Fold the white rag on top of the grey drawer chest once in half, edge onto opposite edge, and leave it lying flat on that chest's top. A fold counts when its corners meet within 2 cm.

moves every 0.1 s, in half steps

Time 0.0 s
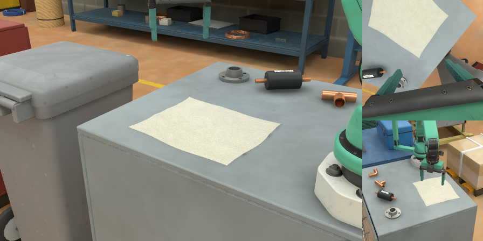C526 R498561480500600500401500486110

R500500500500500500478
R495512491500512500500
R483530479500530500460
R472556461500552500467
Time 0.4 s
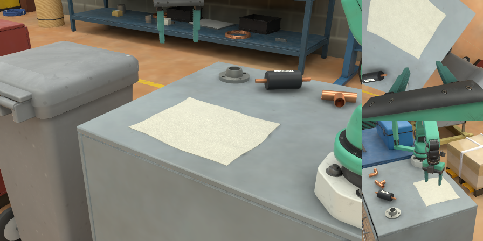C526 R497563478500600500400500495057

R464580452500572500460
R463596448500584500500
R463604448500590500500
R467598455500584500500
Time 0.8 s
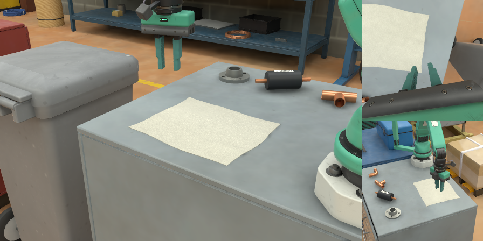C526 R491578470500600500408500539028

R475584463500570500500
R482560475500550500500
R490534487
hold
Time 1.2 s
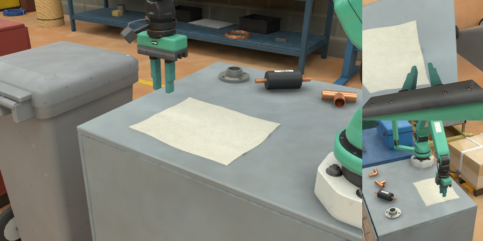C526 R488588466500600500422500563028

hold
hold
R500502500
R501522497
R500544496500502500500
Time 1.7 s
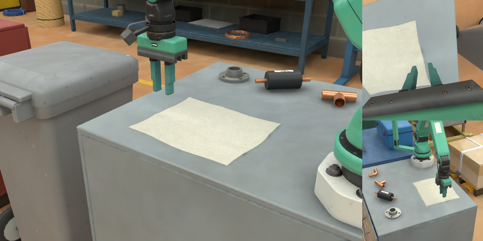C526 R488589466500600500422500563028

R502560495
R500562496
R501550497
R500538500
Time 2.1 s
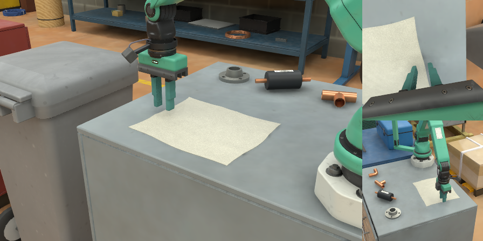C526 R488599465500600500423500564028

R500522500
R500514500
hold
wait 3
R500504500
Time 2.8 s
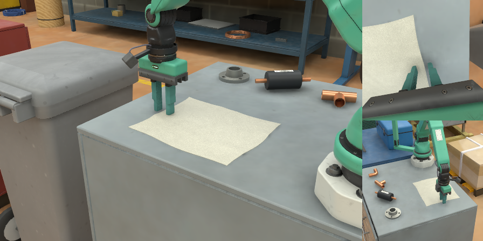C526 R488601465500600500423500564028

R500504500500500500472
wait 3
R502506499
hold
hold
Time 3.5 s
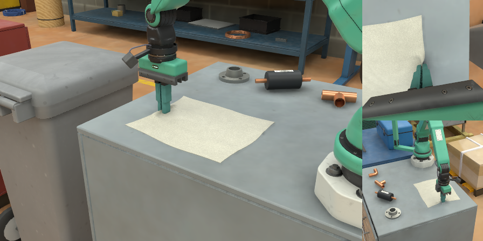C526 R488601465500600500423500564002

R510478492
R523454482
R538422470
R552406458
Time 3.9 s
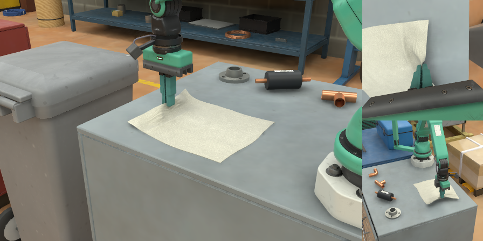C526 R492593462500600500423500564002

R563402448
R574408437500500500500
R586428428
R594452423
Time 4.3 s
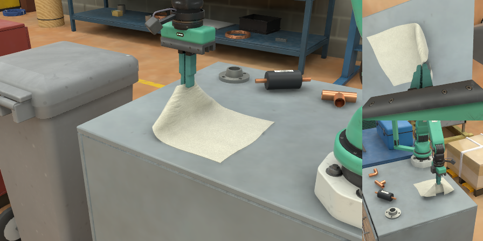C526 R504579452499600501423499564002

R599488419
R599522419
R593554423
R583574431
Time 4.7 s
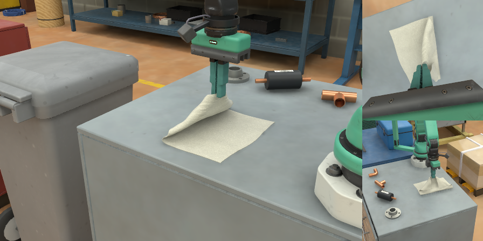C526 R520583439500600500423499564002

R568582444
R555580455
R543570466
R531556475
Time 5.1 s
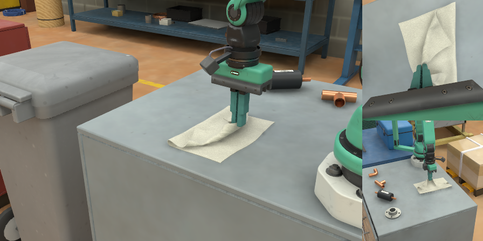C526 R529595432500600500423500564002

R518536485
R508518493
hold
hold
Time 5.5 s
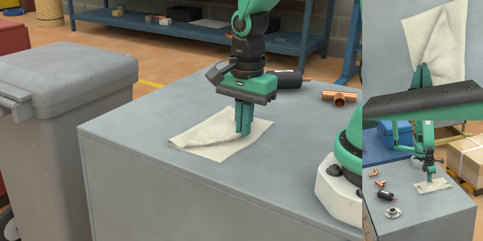C526 R530599431500600500423500564002

hold
hold
R500500500500498500526
R500494500
R498468507500494500500
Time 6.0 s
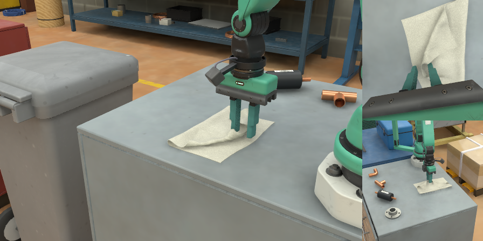C526 R530598431500600500422500563028

R497438520500492500500
R490432562500488500500
R484446603500486500500
R482474619499486498500
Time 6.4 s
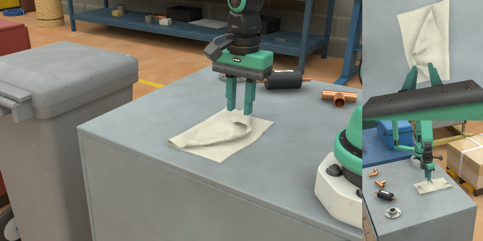C526 R529589441500600500419500558028

R484494607499488498500
R489502571500492500500
hold
hold
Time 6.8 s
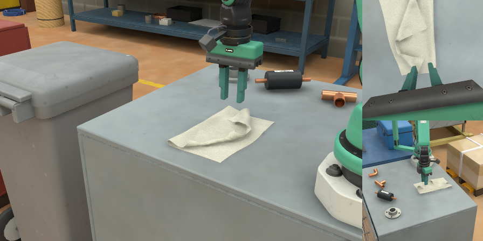C526 R527588452500600500416500554028

hold
hold
R499522496500498500500
R498544494500496500500
R497558493500494500500
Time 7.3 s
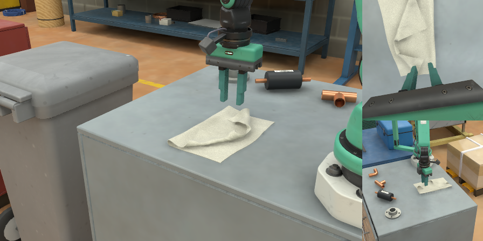C526 R527591452500600500416500554028

R497558493500494500500
R499546496
R499536498
R500522500
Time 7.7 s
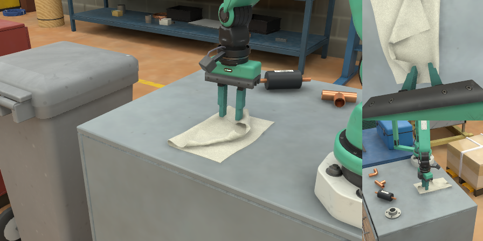C526 R526599451500600500414500551028

R500514500
hold
R500504500500500500497
R500504500500500500496
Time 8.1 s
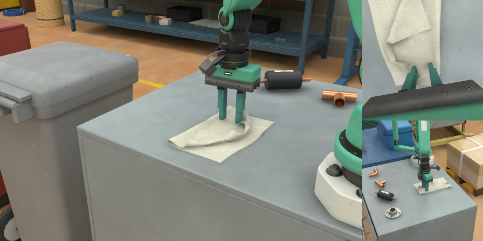C526 R526600451500600500414500551029

R500504500500500500509
hold
hold
hold
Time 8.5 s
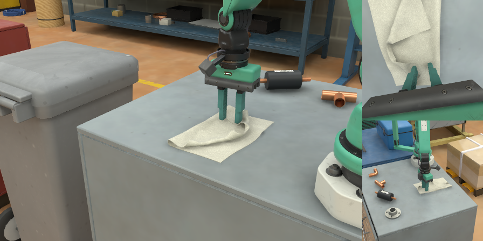C526 R526600452500600500414500551027

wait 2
R499504498500500500490
R499502498500500500490
R499502498500500500490
R500502500500500500490
R500502500500500500491
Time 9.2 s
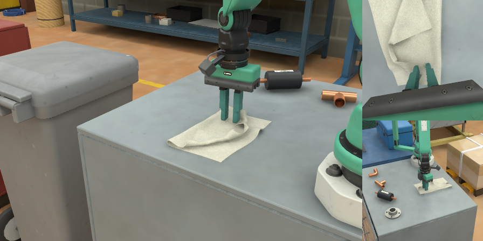C526 R526600451500600500414500551018

R500502500500500500491
R500502500501500502495
hold
hold
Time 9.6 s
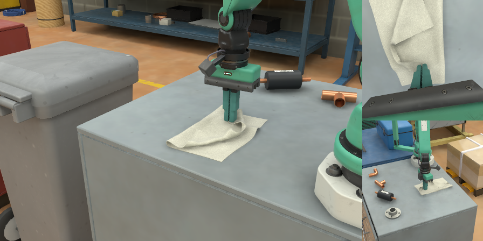C526 R526600451500600500414500551002

R500502500500500500500
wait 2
R506478500500486500500
R513454499500470500500
R530428499500452500500
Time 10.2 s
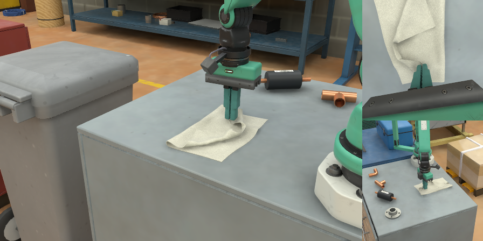C526 R527598451500600500411500546002

R547422499500440500500
R566450500500434500500
R577490500500432500500
R571532500497436499500
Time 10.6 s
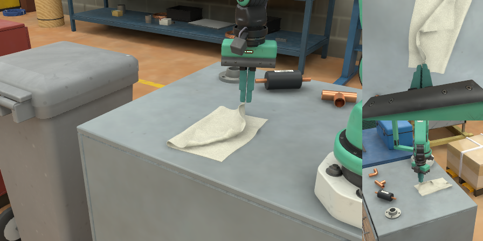C526 R536589451500600500401500513002

R553552499499444498500
R533554498500456500500
R519544499500468500526
R509528501
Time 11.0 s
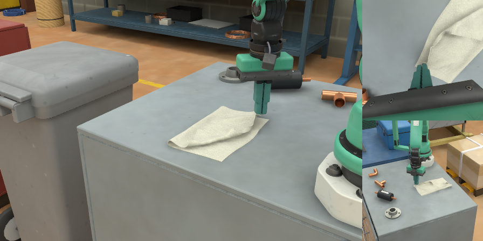C526 R543597451500600500401500486002

hold
R500504500
R497496499500502500500
R495474498500520500500
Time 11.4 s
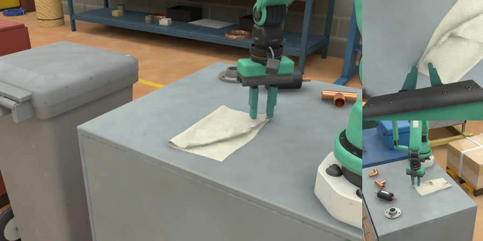C526 R544598451500600500402500483028

R484450493500542500500
R460438485500566500500
R435442476500580500500
R412460467500588500500
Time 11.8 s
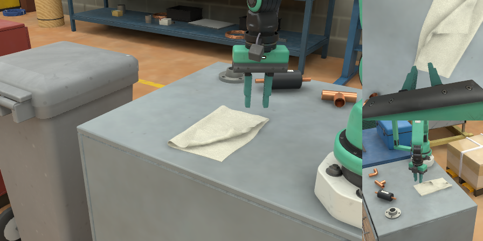C526 R538590449500600500401500512028

R402478463500590500500
R397492461500590500500
R396500459500590500500
R396506459500590500500
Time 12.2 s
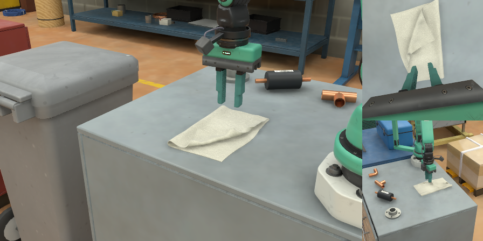C526 R522587443500600500419500558028

R406508463500582500500
R419508469500568500500
R447506480500546500500
hold
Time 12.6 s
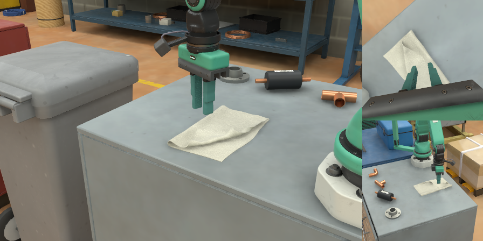C526 R509588438500600500448500585028

hold
hold
hold
R501520502501502502500
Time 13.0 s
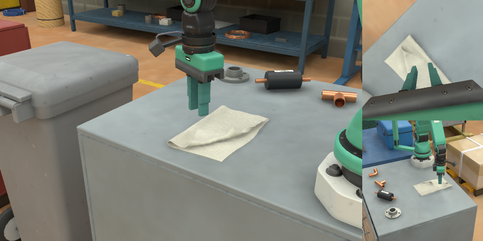C526 R507589437500600500452500587028

R501540504
R501556504
R501556502500502500500
R503546501500502500500
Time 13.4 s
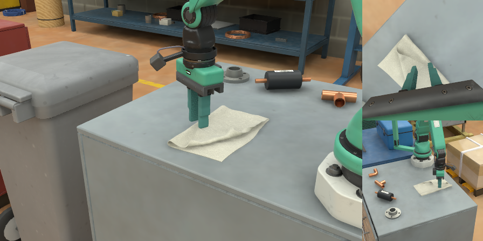C526 R508597438500600500453500588028

R502534499
R500522500
R500514500
hold
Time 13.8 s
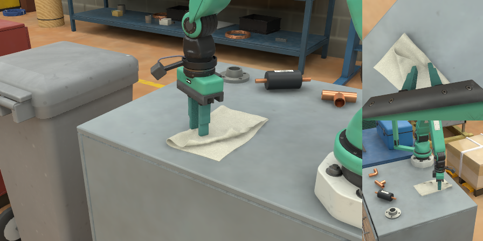C526 R508600438500600500453500588028

hold
R500502500
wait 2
R500502500500500500490
R500502500500500500490
R500502500500500500490
R500502500500500500491
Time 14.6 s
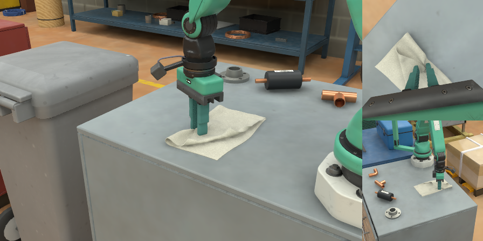C526 R508600438500600500453500588018

R500502500500500500491
R500502500500500500491
R500502500500500500495
hold
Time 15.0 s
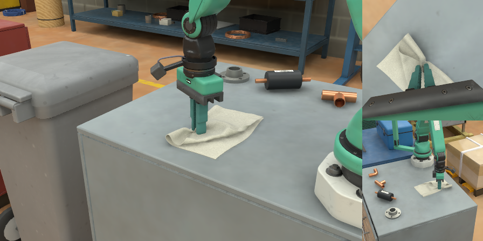C526 R508600438500600500453500588009

hold
hold
hold
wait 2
R503476492500506500490
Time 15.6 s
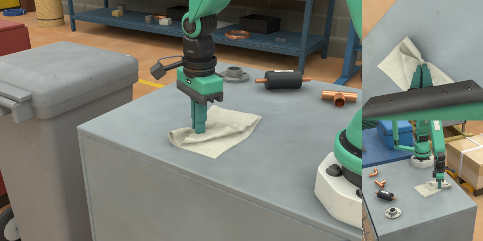C526 R508600438500600500453500588003

R505450481500512500500
R511426455500520500500
R516422431500526500500
R521450410500528500500
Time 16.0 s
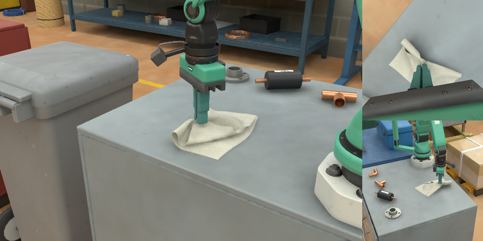C526 R509591432500600500461500592003

R524490401500530500500
R523530410500526500500
R517554429500524500500
R512556454500518500500
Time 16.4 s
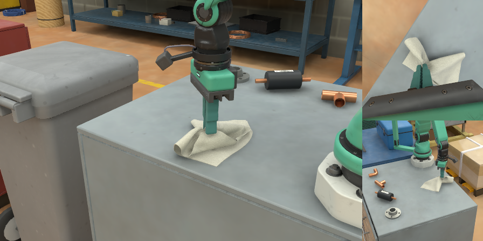C526 R512592418499600500476499597003

R507548474500514500525
R503528486
R502514493
R501504497
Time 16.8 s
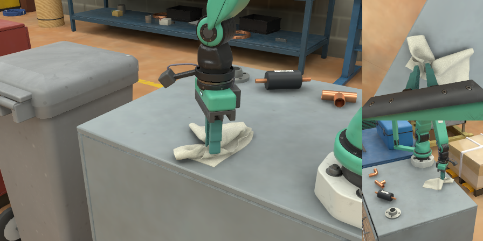C526 R513598414499600500482500598027

hold
hold
R500496500
R499474503
R495444504
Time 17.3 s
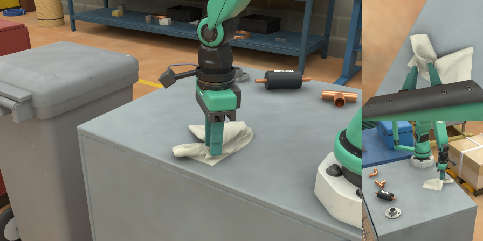C526 R513598414499600500482500598028

R487410510
R474392516
R456390530
R441402540
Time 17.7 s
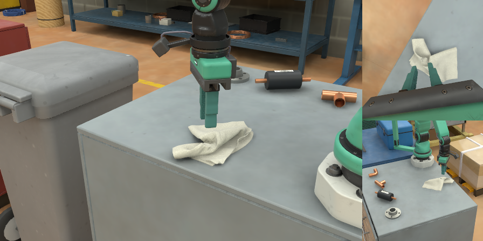C526 R510582417499600501482499598028

R433432548
R436462544
R456488530
R476498516
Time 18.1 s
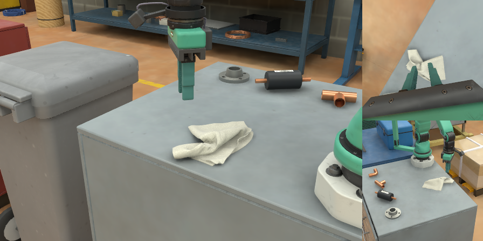C526 R500573424500600500482500598028

hold
R498500501500500500500
hold
R500500500
R502506512500492500500
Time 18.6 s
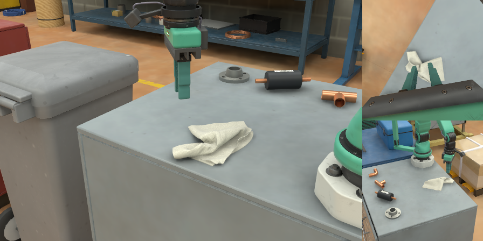C526 R499574424500600500482500598028

R509516535500478500500
R515532561500462500500
R521554577499448498500
R522574579500438500500
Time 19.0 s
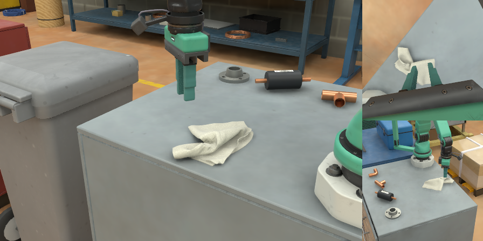C526 R501579433500600500462500592028

R520594569500434500500
R514598553500436500500
R509592533500446500500
R504574516500460500500
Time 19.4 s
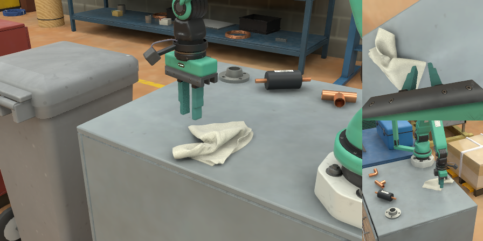C526 R504594442500600500433501574028

R502554506
R501536502
R500522500
hold
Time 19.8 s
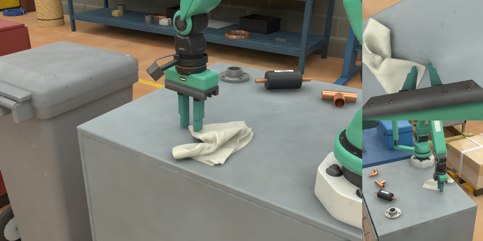C526 R504601442500600500428500570028

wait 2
R500502500500500500472
hold
R500502500501500502500
hold
